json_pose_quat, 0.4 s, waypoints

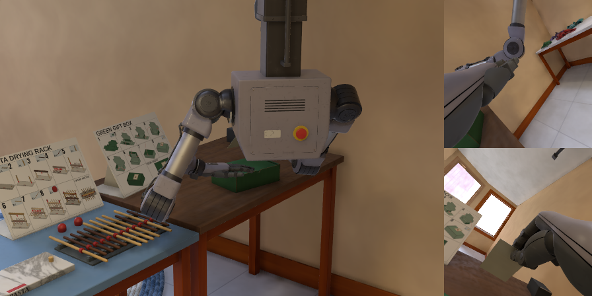R 730 0 1005, 62 56 -55, 44 33 83, 0, tips 15 40 124, 21 51 125, 5 50 125, -12 43 55, -28 40 50. L 255 116 919, 2 -50 -86, -14 85 -50, 29, tips 55 -104 74, 30 -143 97, 5 -153 102, -20 -144 97, -44 -122 85. Base. Camera -1865 383 1707, 95 -10 -28, -11 -99 0
{"right": {"position": [0.730, 0.000, 1.005], "rotation": [0.181, 0.376, 0.796, 0.438], "gripper": 0.000, "thumb": [0.015, 0.040, 0.124], "index": [0.021, 0.051, 0.125], "middle": [0.005, 0.050, 0.125], "ring": [-0.012, 0.043, 0.055], "little": [-0.028, 0.040, 0.050]}, "left": {"position": [0.255, 0.116, 0.919], "rotation": [0.007, 0.071, -0.963, 0.260], "gripper": 0.029, "thumb": [0.055, -0.104, 0.074], "index": [0.030, -0.143, 0.097], "middle": [0.005, -0.153, 0.102], "ring": [-0.020, -0.144, 0.097], "little": [-0.044, -0.122, 0.085]}, "base": [0.000, 0.000, 0.000]}

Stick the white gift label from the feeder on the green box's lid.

{"right": {"position": [0.731, 0.001, 1.005], "rotation": [0.186, 0.381, 0.794, 0.436], "thumb": [0.016, 0.050, 0.120], "index": [0.020, 0.044, 0.123], "middle": [0.005, 0.046, 0.122], "ring": [-0.012, 0.042, 0.056], "little": [-0.027, 0.040, 0.051]}, "left": {"position": [0.256, 0.117, 0.919], "gripper": 0.030, "thumb": [0.056, -0.104, 0.075], "middle": [0.005, -0.153, 0.101]}, "base": [-0.059, 0.024, -0.050]}
